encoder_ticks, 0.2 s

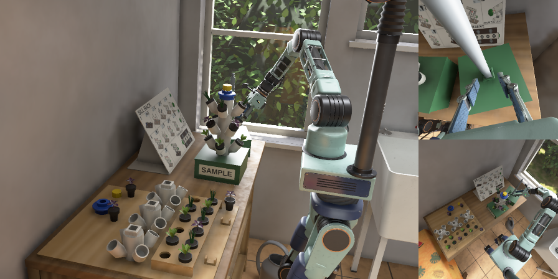R joints 71 55 6 77 40 52 -110, 418 -505 136, 55 16 -82, 29 -96 0, 54. Torso joints 438. Base. Camera 131 1395 790, 20 -91 -36, -97 -23 5
2851,2673,2114,2922,2498,2636,796,54,438,0,0,2048

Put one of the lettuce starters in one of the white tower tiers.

2856,2602,2107,2972,2493,2640,816,54,438,0,0,2048
